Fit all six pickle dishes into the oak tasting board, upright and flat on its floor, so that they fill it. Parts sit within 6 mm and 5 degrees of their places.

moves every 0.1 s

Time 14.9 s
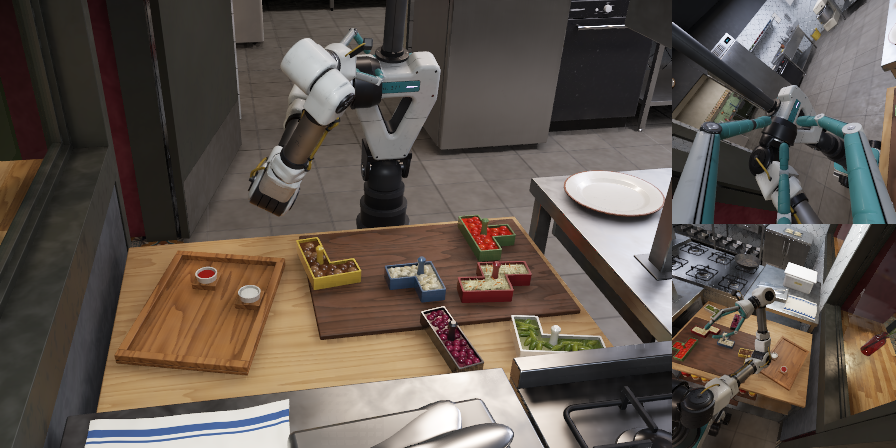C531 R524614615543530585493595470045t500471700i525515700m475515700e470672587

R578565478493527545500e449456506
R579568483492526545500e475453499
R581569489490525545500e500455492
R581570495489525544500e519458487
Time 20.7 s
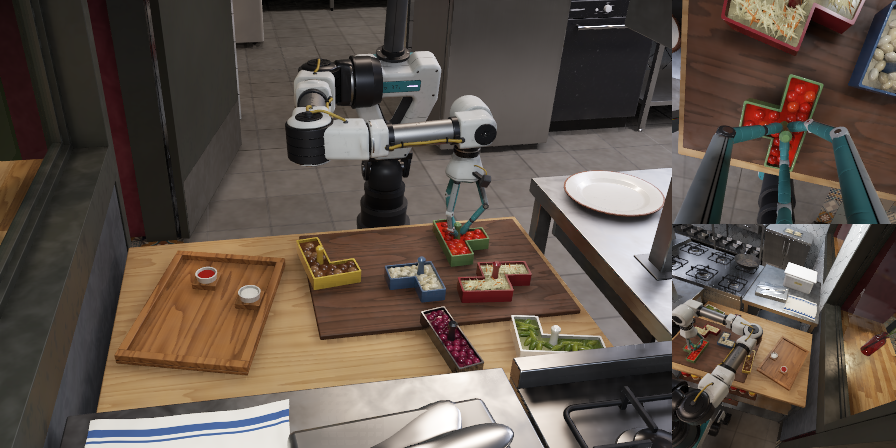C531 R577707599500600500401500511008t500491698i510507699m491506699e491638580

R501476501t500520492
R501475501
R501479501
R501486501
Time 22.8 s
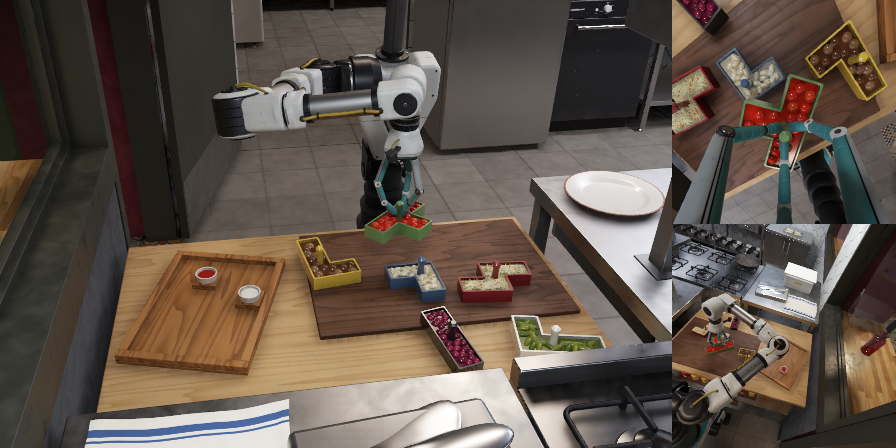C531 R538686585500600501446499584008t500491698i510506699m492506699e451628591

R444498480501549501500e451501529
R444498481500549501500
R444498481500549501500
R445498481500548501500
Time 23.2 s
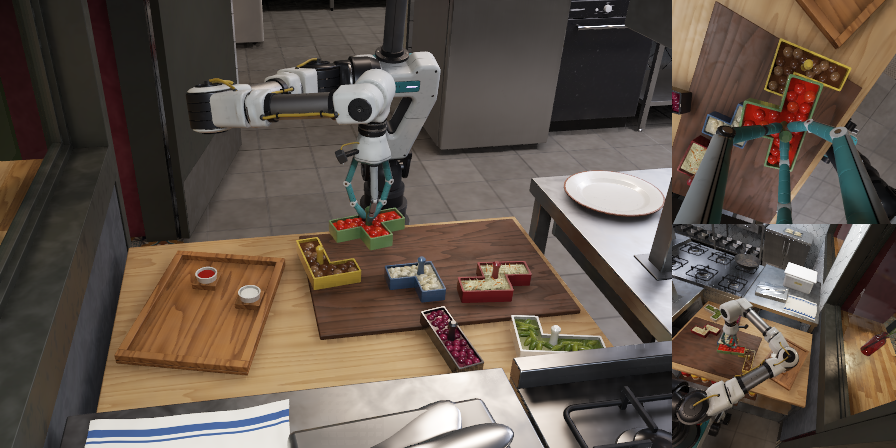C531 R520686579500600502496498600008t500491698i510506699m492506699e436629600

R445498480501548500500
R444498481501548500500
R443498481501549500500
R443498481501549501500t500518493e469504533
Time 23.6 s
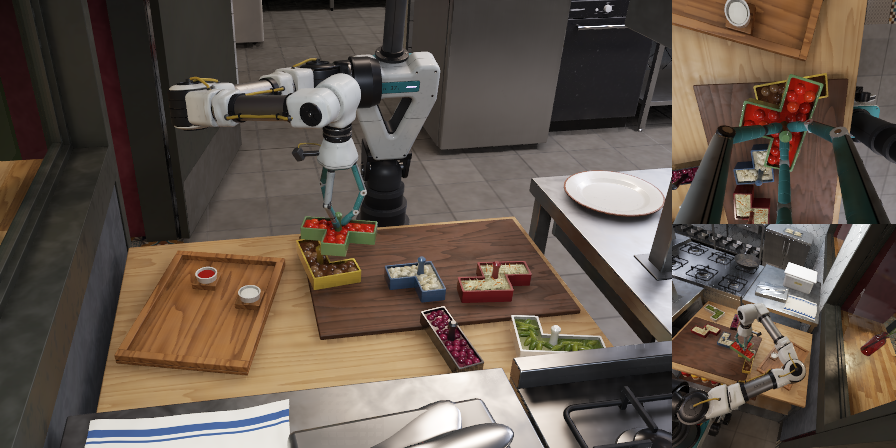C531 R503686572502600503546497589008t500491698i510506699m492506699e424631610

R444498481501549501500
R444498481500549500500
R444498481500549500500
R444498481500549500500
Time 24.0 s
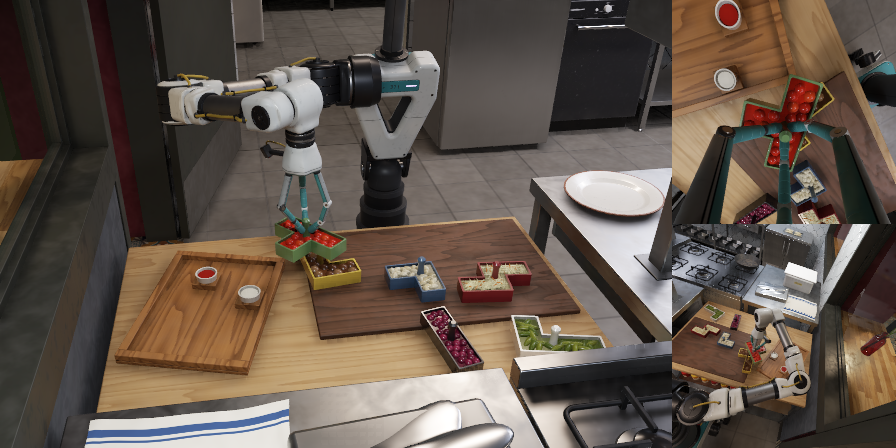C531 R485686566503600503585496553008t500491699i510506699m492506699e416632620

R444498480500549500500
R444498481500548500500
R442498481500548500500
R437500479500546500500
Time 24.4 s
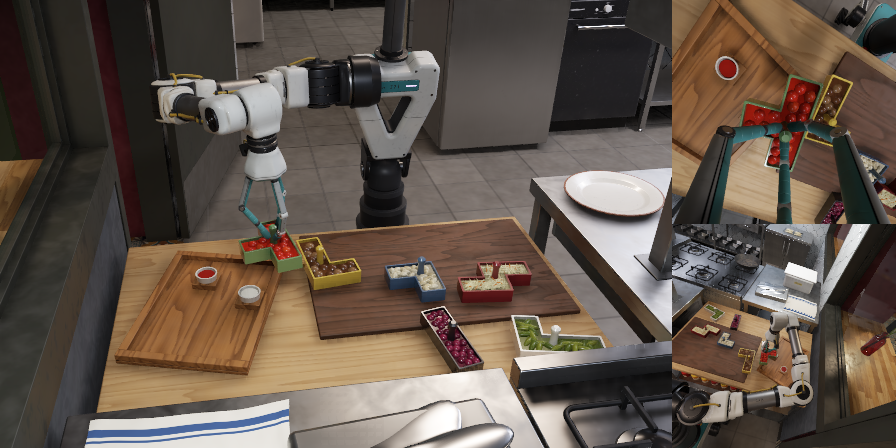C531 R467686560505600501600495504008t500491699i510506699m492506699e411634627

R432505477500542500500
R434517477500531500500
R442528480500519500500
R460532487i472482484m527486486
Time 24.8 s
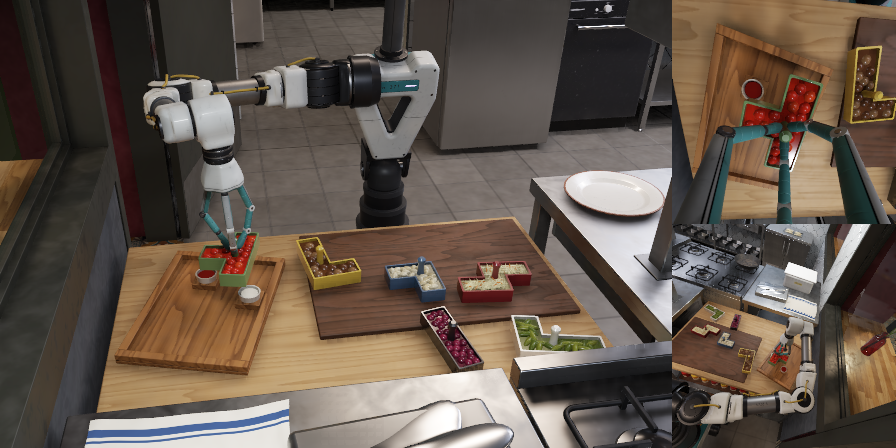C531 R447690552506600500594495466008t500491699i510506699m492506699e408637632

R478529493
R492519498499501501500
hold
R501502501
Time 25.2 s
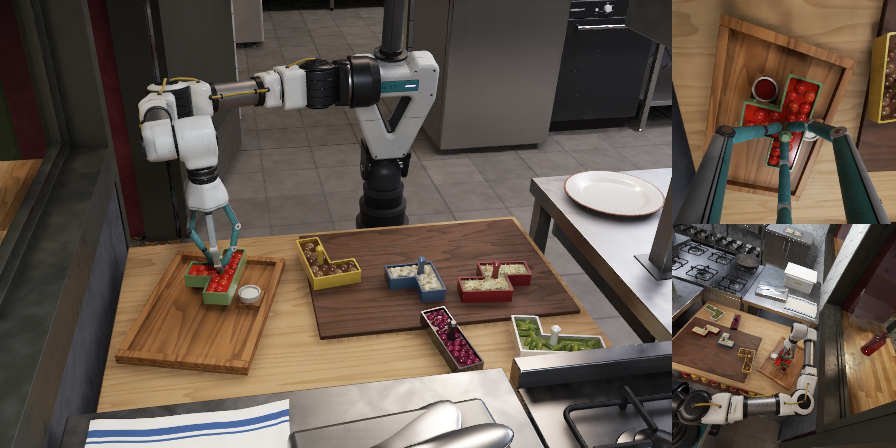C531 R441698550505600500593495464008t500491699i510506699m492506699e407639634

hold
hold
hold
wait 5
R500497499500501501500e501496498
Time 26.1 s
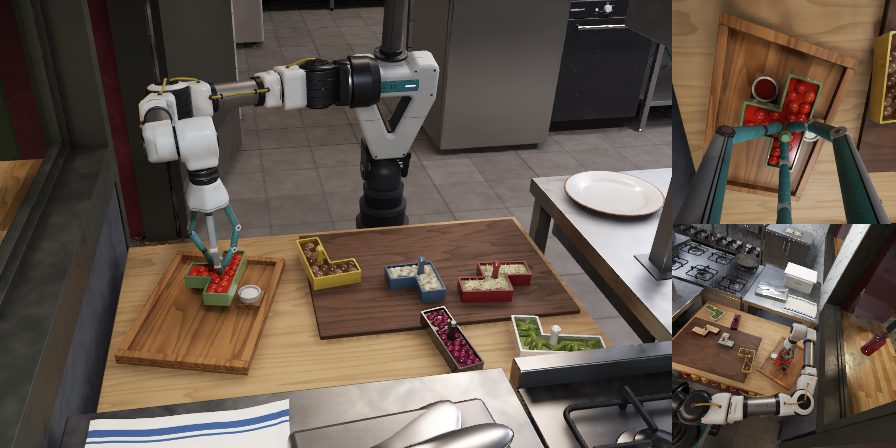C531 R441699550505600499593495464008t500491699i510506699m492506699e407639634

R499497497501502501500
R499497495
R498497495
R498498496
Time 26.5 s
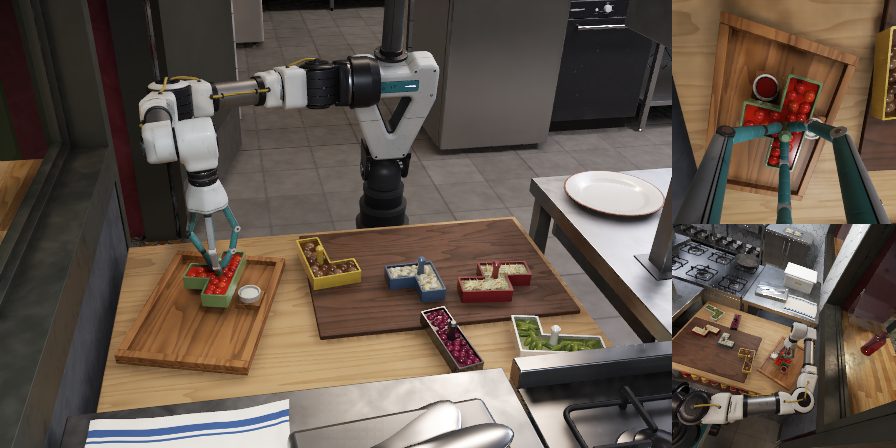C531 R441699549504600500592496462008t500491699i510506699m492506699e408637632

hold
hold
Rt500518494i471483485
R501497501
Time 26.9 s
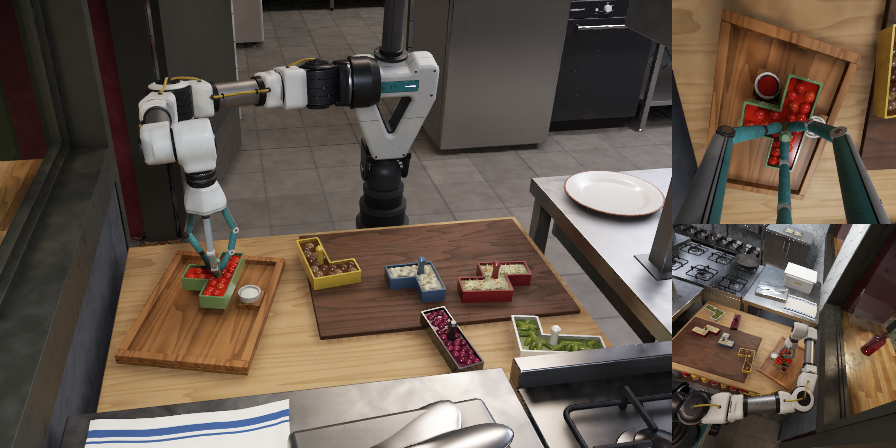C531 R440699548504600500592496462008t500490699i510506699m492506699e408637632

hold
hold
R501500501500500501500
R500502501
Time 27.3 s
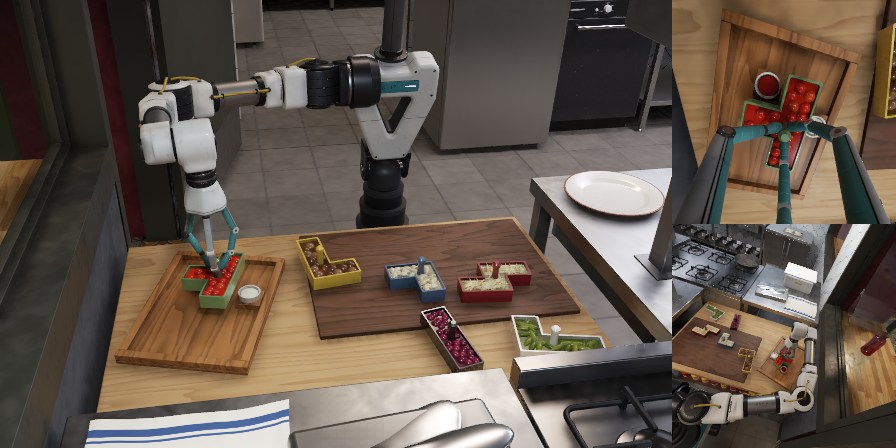C531 R440699548504600500592496462008t500490699i510506699m492505699e408637632

R500507501
R500510501
R501513501
R501515501
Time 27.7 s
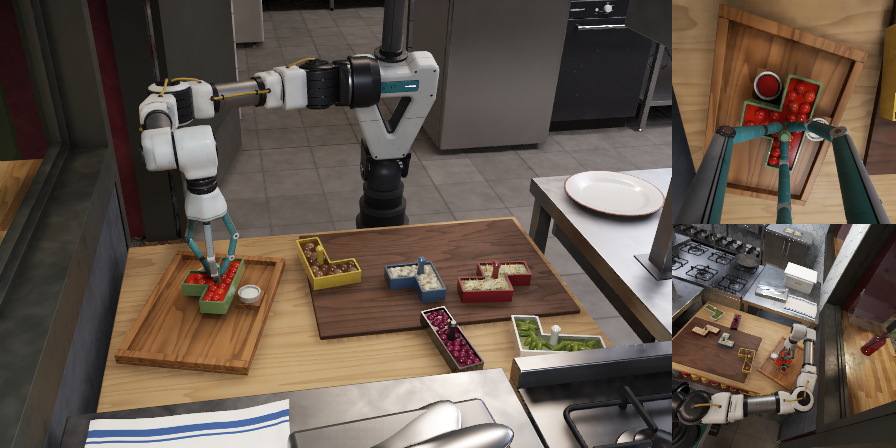C531 R440703548503600500592497462008t500490699i510506699m492505699e408638632

R501516501
R501515501
R501512501
R501507501
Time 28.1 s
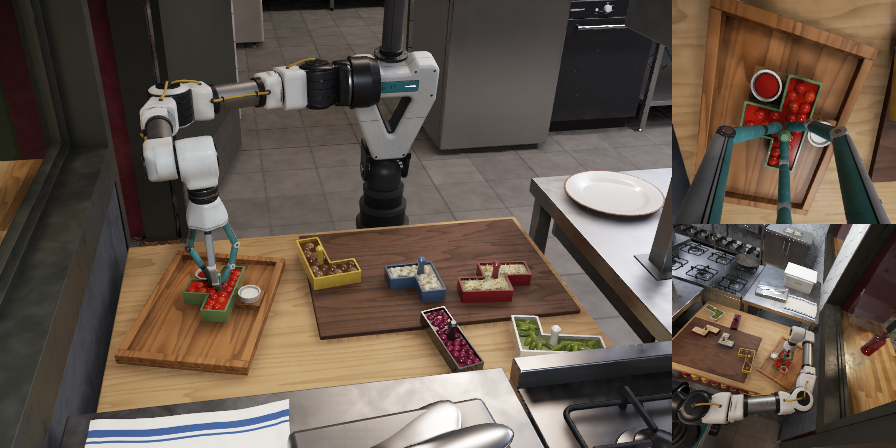C531 R440708548503600501592497462008t500490699i510506699m492505699e408639632

R501503502
hold
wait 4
R501500501t500509497i485491493m514493494
R501501501t500499500i500500501m500500501
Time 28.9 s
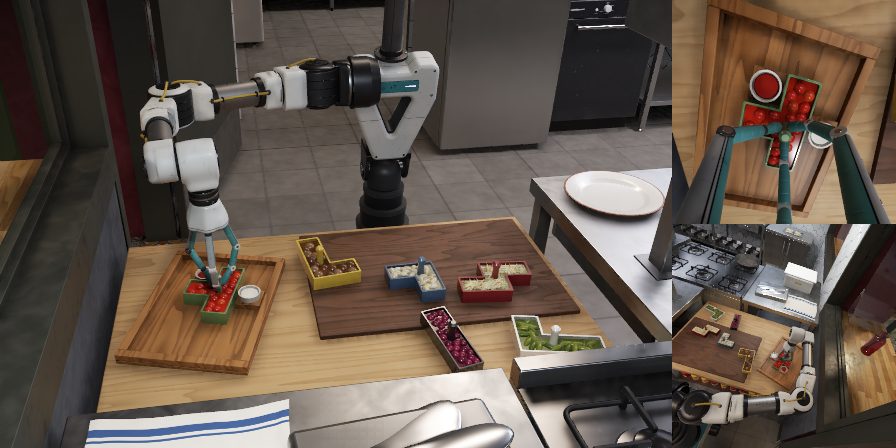C531 R440709548503600500592497462009t500490699i510506699m491506699e408640632

R501500501i501500500m499500500
R500499501t500499500i501501500m499501500
R500498501t500499500i501501499m499501499
R501495501t500498500i502501500m498501500
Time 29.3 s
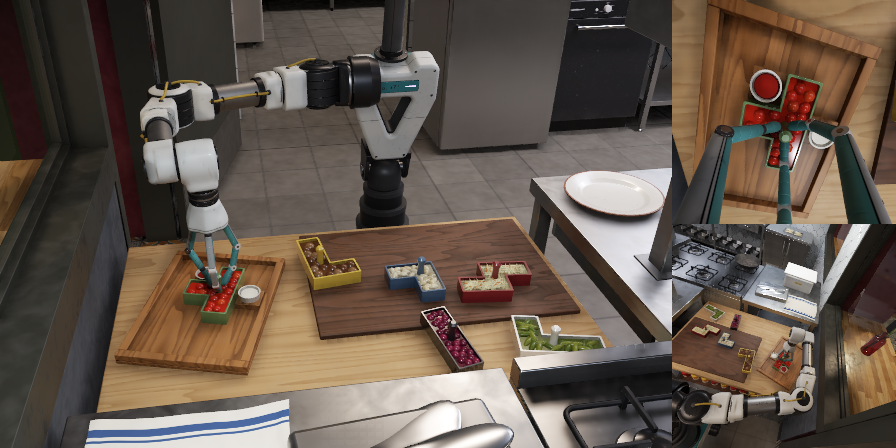C531 R440709548503600500592497462013t500488699i512507699m489507699e408640632

R501489501t500491500i507504500m493504500
R502481501m493504500
R507466502m495503500
R517455503
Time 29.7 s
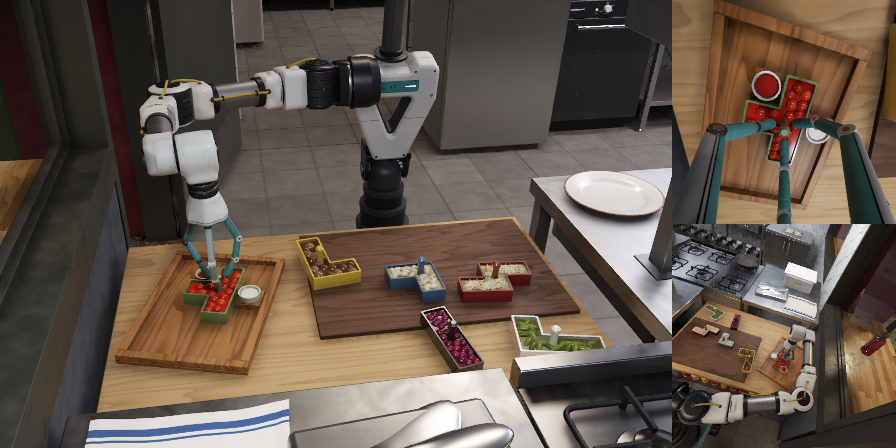C531 R440703548504600500592497462030t500479699i519511699m482511699e408639632

R539457506500496500500t500499500
R560468509500491501500e512489480
R577481512500486501500e516491474
R585491513500483501500e519491471
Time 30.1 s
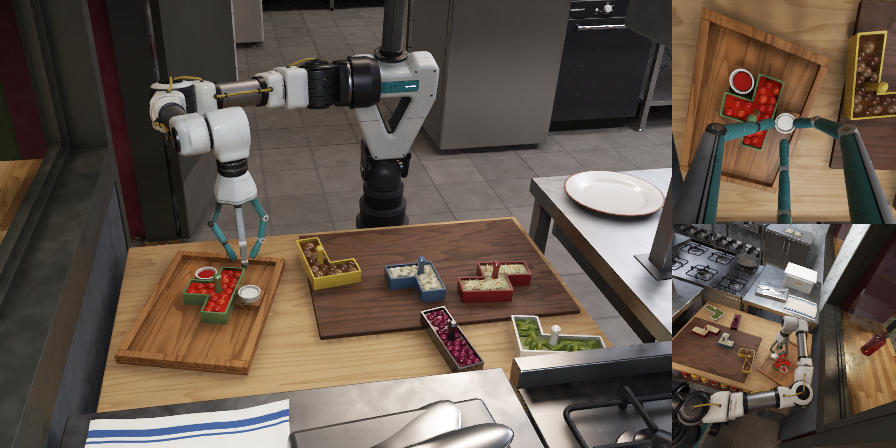C531 R458693550503600500596497471030t500478699i519511699m482511699e411636627

R587495514500481501500
R588498514500479501500
R588499514500479500500
R589499514500479500500
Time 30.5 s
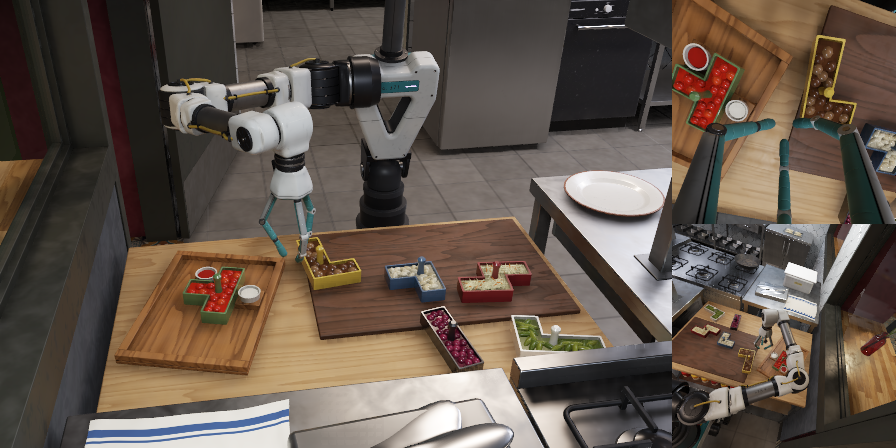C531 R485693554501600501600499492030t500478699i519511699m482511699e419633616

R589499514500479500500e541494458
R589499514500479500500e546491458
R588499514500479500500e551493458
R588499514500479500500e554495460
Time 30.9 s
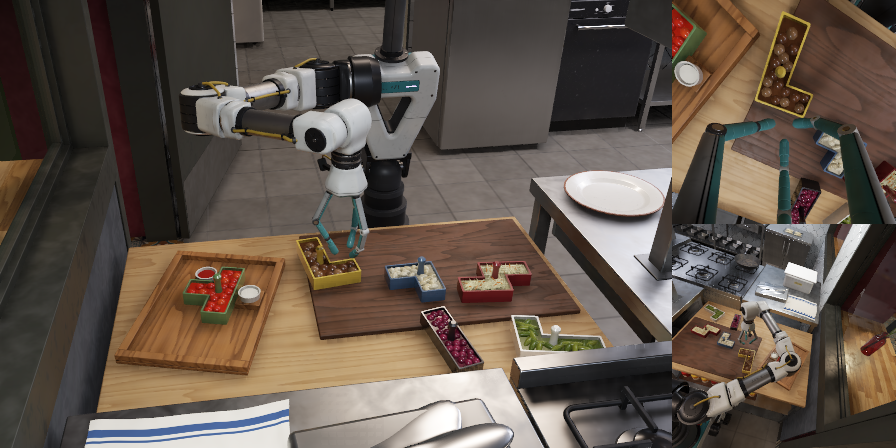C531 R512693557500600501599500514030t500478699i519511699m482511699e433630602

R588499514499479500500e560496461
R587500514499480500500e563496464
R583502513499484500500e562497469
R575506512500488500500
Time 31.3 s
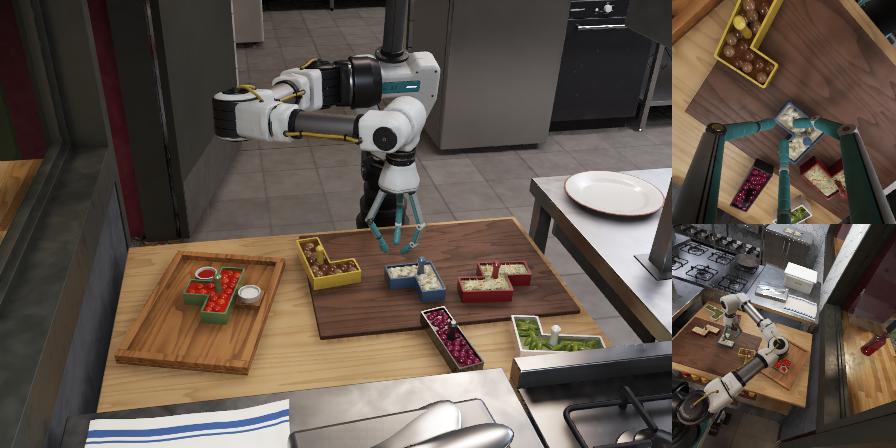C531 R539694561499600500594500534030t500478699i519511699m482511699e453629590

R557509510
R539511507
R521509504
R509506502
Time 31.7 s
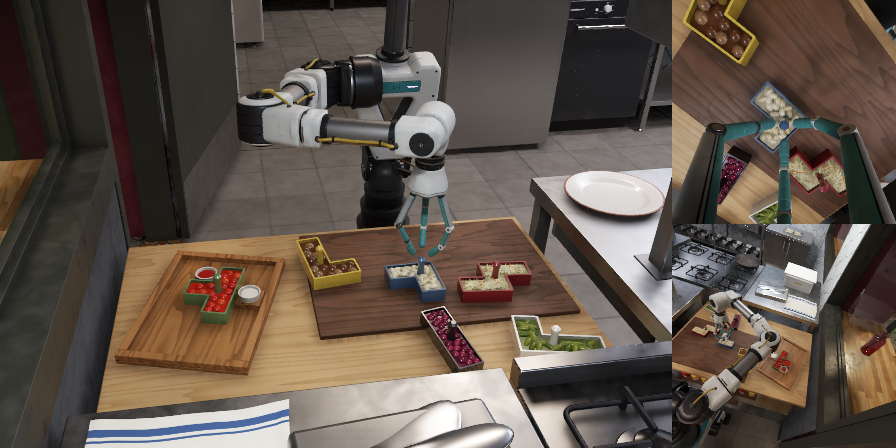C531 R551697562499600501592500538030t500478699i519511699m482511699e465629585

hold
hold
hold
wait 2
R501504501499500500500
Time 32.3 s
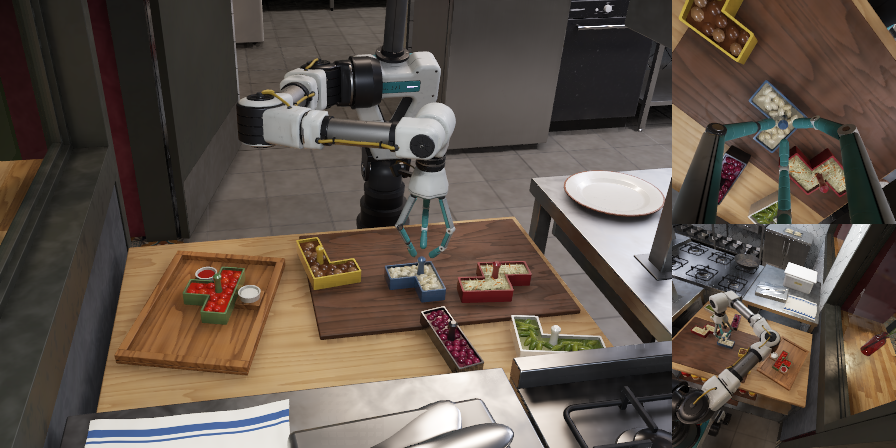C531 R551698562500600501592500538030t500478699i519511699m482511699e466630585

R500509501
R500518501
R500524501
R500525501
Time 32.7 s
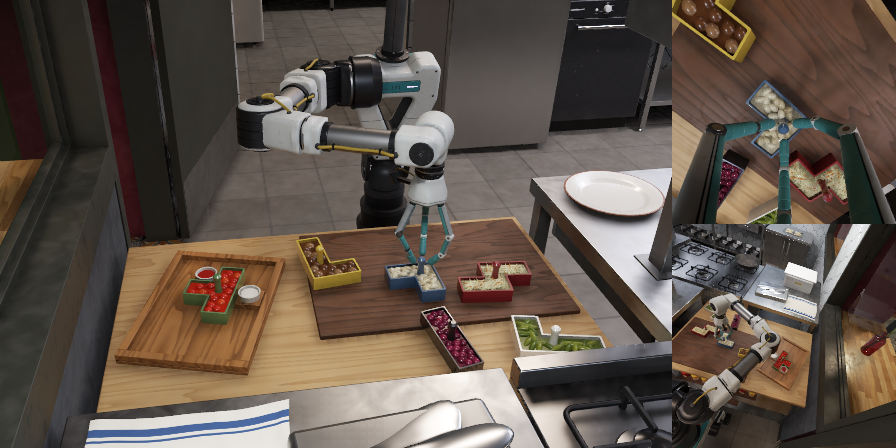C531 R551703562500600500592500538030t500478699i519511699m482511699e465632584

R500521501
R500513501
hold
R501502501
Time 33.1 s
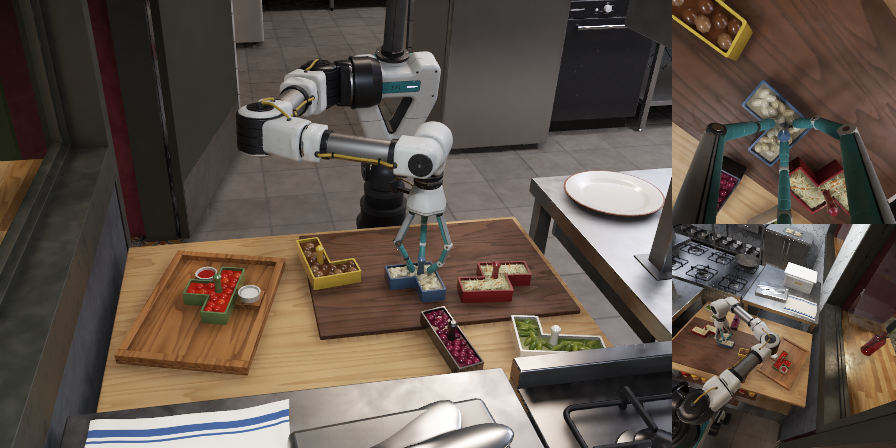C531 R551708562500600500592500538030t500478699i519511699m482511699e465635584

hold
hold
Rt500503500i498498500m501499500
Rt500505500i496497500m503498500
Rt500505500i496498500
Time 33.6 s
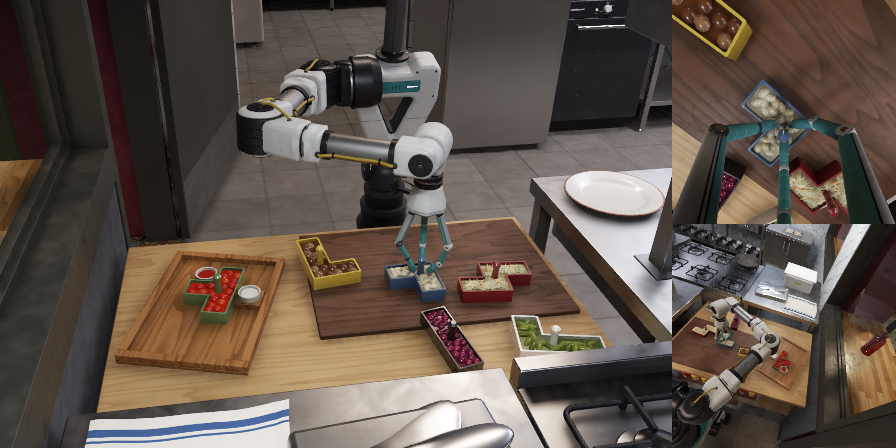C531 R551708562500600500592500538024t500482699i516509699m484510699e465635584

Rt500505500i496498500m503498500
Rt500505500i496498500m503498500
Rt500505500i496498500m503498500
Rt500505500i496498500m503498501
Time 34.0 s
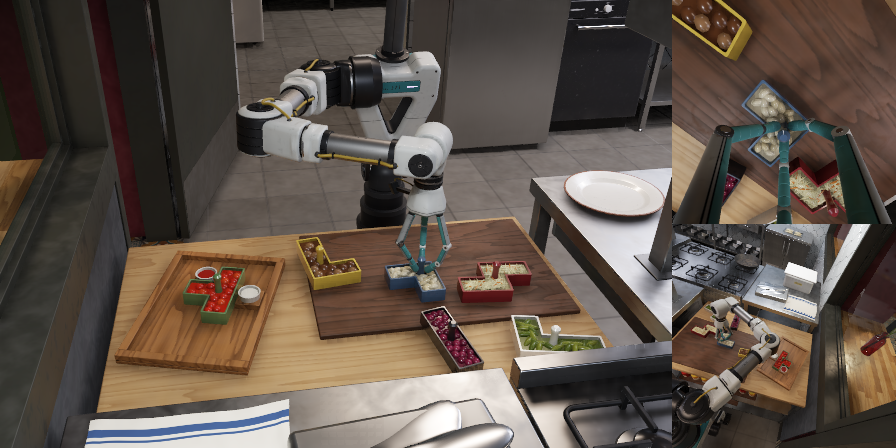C531 R551708562500600500592500538014t500488700i511507699m488507699e465635584

Rt500499500i496498500m503498501
Rt500499500i500499500m504498500
Rm505497500
R501498501t500507498i493496497m507496497
R500494501t500514495i483490493m516491493
R500490501t500517494i479488491m520489490
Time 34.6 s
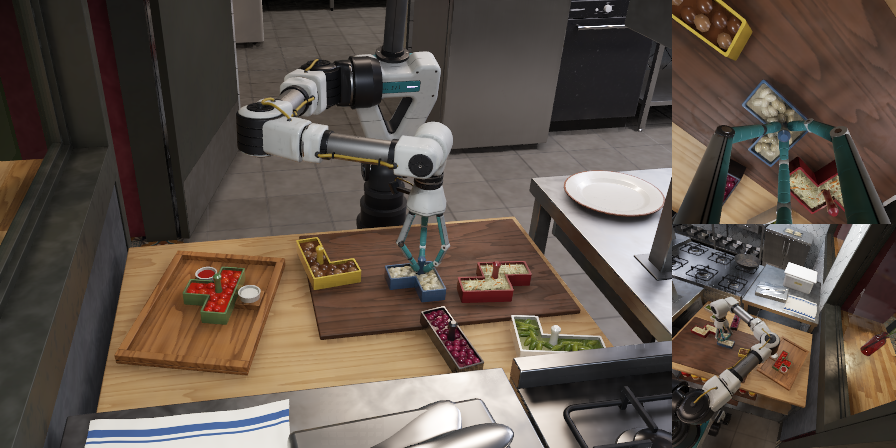C531 R551708562500600500592500538009t500489699i510506699m491505700e465635584

R501482501t500515494m519489491
R501477501
R501476501
R501479502t500517494i477487490m521487490
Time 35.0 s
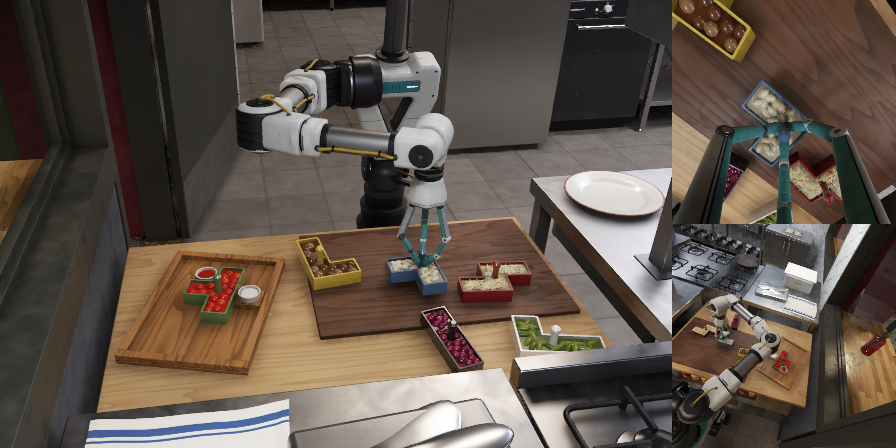C531 R551702562500600500592500538008t500490699i510506699m491506699e465632585

Rt500519493i475485488m524485488
Rt500521492i472484486m527484486
R501496501
hold
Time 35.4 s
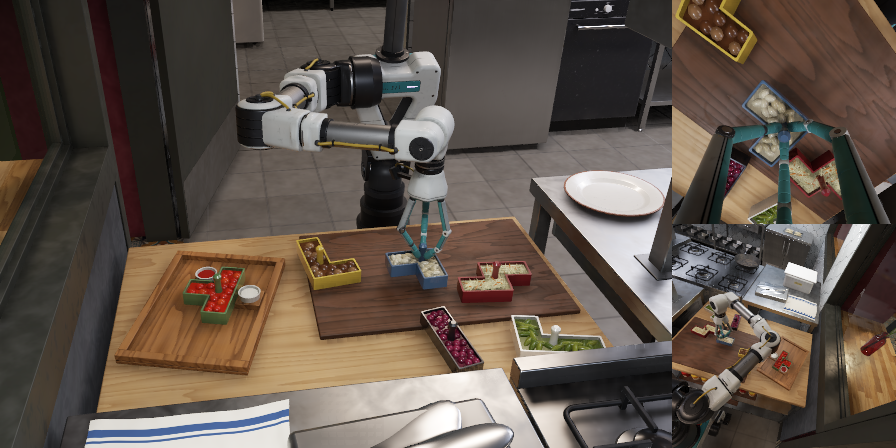C531 R551699562500600500592500538008t500490699i509506699m492505699e465631585

hold
R501490501
R499482501
R491468502
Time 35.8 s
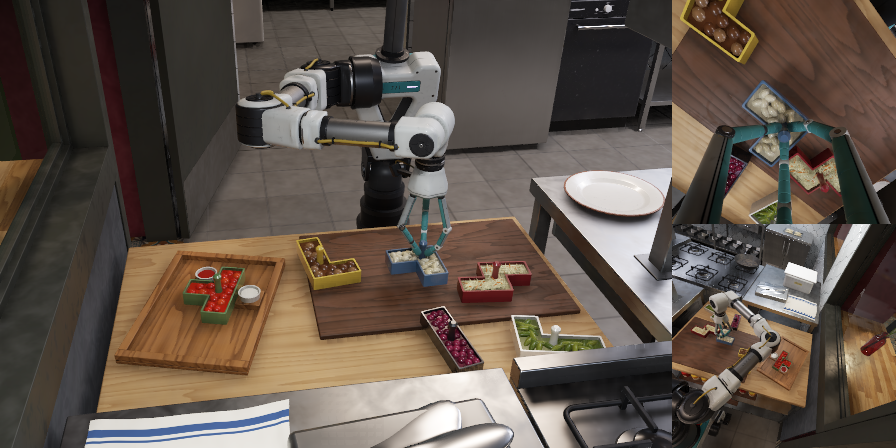C531 R551696562500600500592500538008t500490699i509506699m492505699e465630585

R478460504500501500500
R457463506500503500500
R437474507500506500500e444493525
R423485509500508500500e432500533
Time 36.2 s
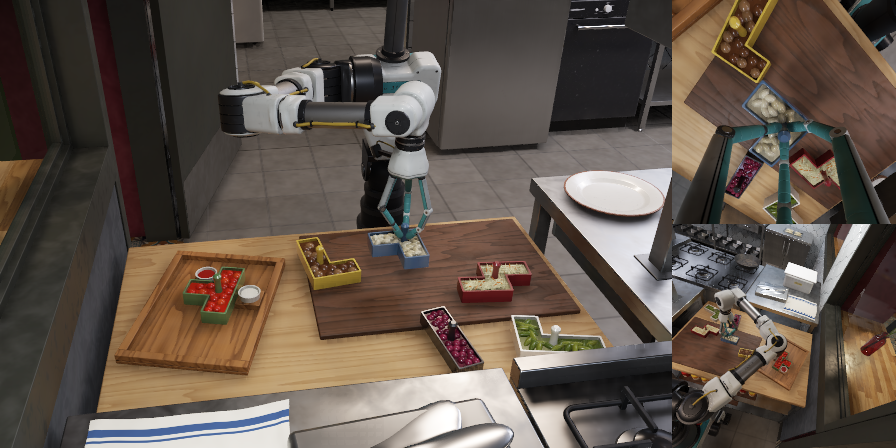C531 R537686564500600500594500535008t500490699i509506699m492505699e456626589

R416493509500509500500e428503540
R415496510500510501500
R415498510500510501500
R415498510500510501500
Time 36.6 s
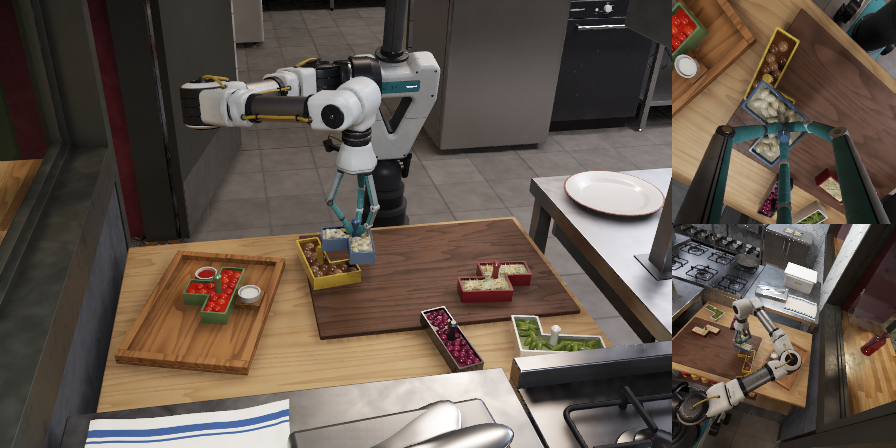C531 R511686566500600499597500525008t500490699i509506699m492505699e434627602

R415498510500510501500
R415498510500510501500
R415499510500511501500
R415502510500510501500
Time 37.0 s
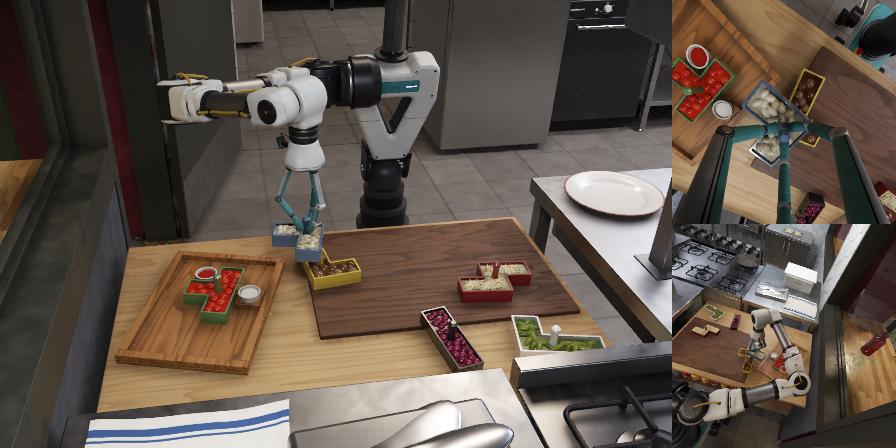C531 R484686569500600499599500514008t500490699i509506699m492506699e416632619

R418507510500509500500
R428518509
R442529507500504501500
R463532505
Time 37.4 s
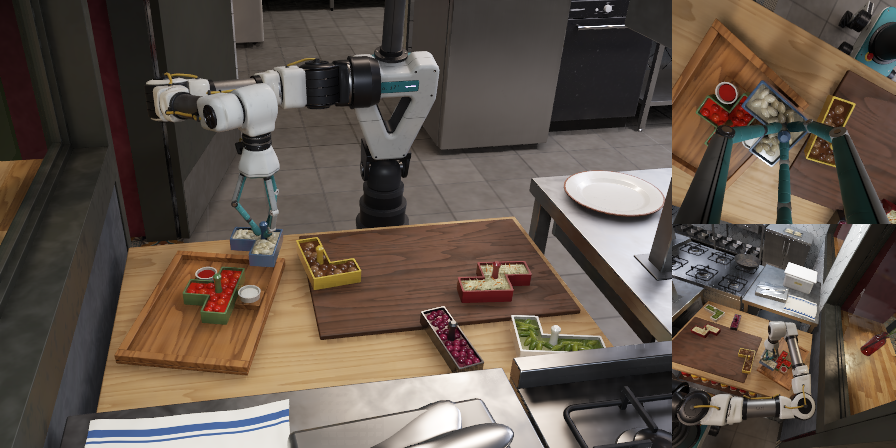C531 R462692571501600499600499507008t500490699i509506699m492506699e406637637

R480529503
R493518502
hold
R501502501500500500500
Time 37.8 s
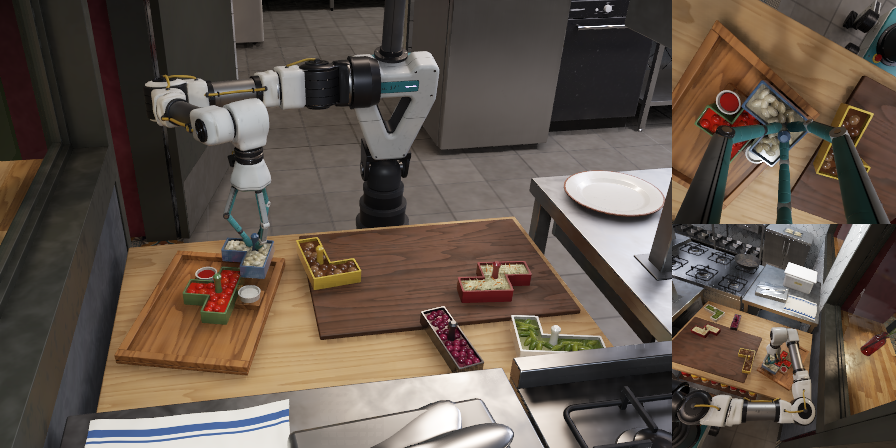C531 R458698572500600499600500507008t500490699i509506699m492506699e404639641

hold
R501499501
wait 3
R501500501
R501503501500501501500
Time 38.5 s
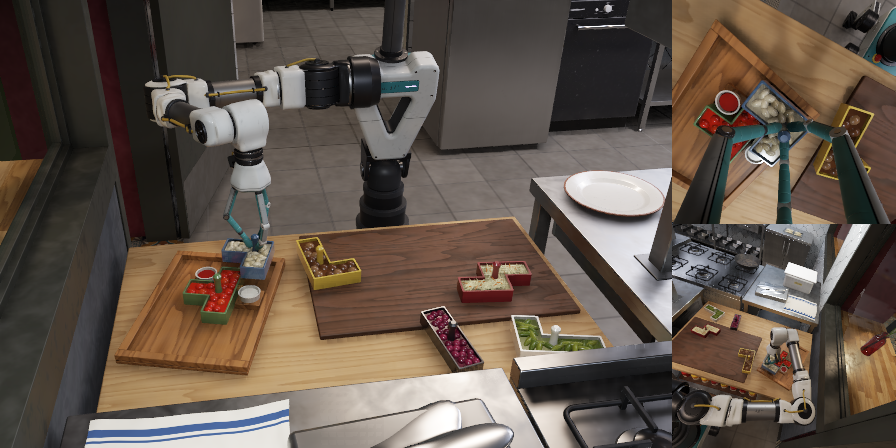C531 R458699572500600499600500507008t500490699i509506699m492506699e404639641

R501507501
R501511501
R501514501499500501500
R501516501
